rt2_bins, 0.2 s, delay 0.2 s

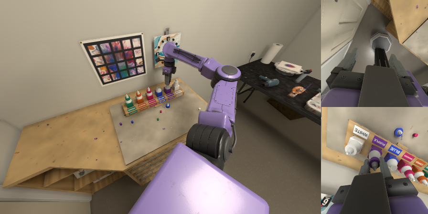R 452 -601 1029, 0 0 -100, -23 97 0, 31. L 360 201 1229, 0 0 -100, 0 -100 0, 94. Base. Head -52 48. Camera 98 -62 1480, 41 -52 -75, -79 -62 0

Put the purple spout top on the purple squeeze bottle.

0 128 128 124 128 128 128 255 128 128 128 128 128 128 0 128 128 128 128 128
